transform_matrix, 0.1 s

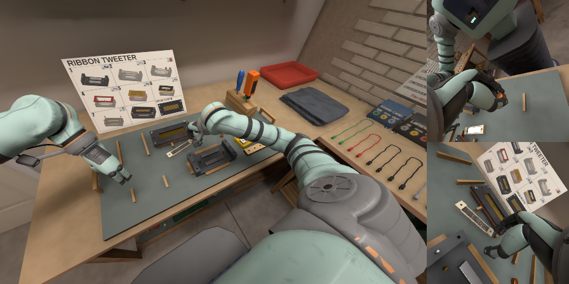R 472 -198 77, 0 -2 -100, 98 17 0, 37, tips 13 14 105, 18 64 106, 3 65 105. L 404 69 127, 0 0 -100, 79 61 0, 8, tips 13 -29 104, 18 -50 105, 4 -49 105. Base. Camera 133 -43 516, 52 -37 -77, -51 -86 7
right matrix: -0.174 0.985 0.003 0.472 0.984 0.174 -0.023 -0.198 -0.023 -0.001 -1.000 0.077; gripper: 0.037; thumb: 0.013 0.014 0.105; index: 0.018 0.064 0.106; middle: 0.003 0.065 0.105
left matrix: -0.613 0.790 0.002 0.404 0.790 0.613 0.000 0.069 -0.001 0.001 -1.000 0.127; gripper: 0.008; thumb: 0.013 -0.029 0.104; index: 0.018 -0.050 0.105; middle: 0.004 -0.049 0.105
base: 0.000 0.000 0.000

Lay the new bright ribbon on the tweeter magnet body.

right matrix: -0.209 0.978 -0.001 0.481 0.978 0.209 -0.011 -0.147 -0.010 -0.004 -1.000 0.077; index: 0.018 0.063 0.106
left matrix: -0.614 0.790 0.002 0.404 0.790 0.614 -0.001 0.069 -0.002 0.001 -1.000 0.127; gripper: 0.000; thumb: 0.013 -0.036 0.102; index: 0.018 -0.048 0.104; middle: 0.003 -0.044 0.103
